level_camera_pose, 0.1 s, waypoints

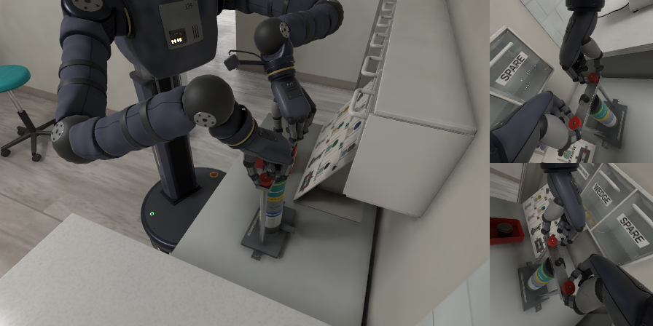R 41 411 407, -1 100 -1, 95 1 31, 10, tips 12 29 124, 16 64 125, 6 44 71, -9 40 63, -21 39 56. L 90 409 518, 1 100 0, -45 0 89, 9, tips 19 -31 124, 15 -66 125, 6 -43 71, -10 -40 63, -21 -40 57. Camera 661, 0 68 74, 100 0 0
R510603352499600499595501531010t500500500i500500500m500500500r500500500l500500500 L523602380501600500455500589009t500500500i500500500m500500500r500500500l500500500

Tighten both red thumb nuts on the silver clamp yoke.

R510603352499600499600501506000t505523493i503480493m500500498r500500499l500500499 L522602379500600500479500598000t497482494i504522493m500500498r500500498
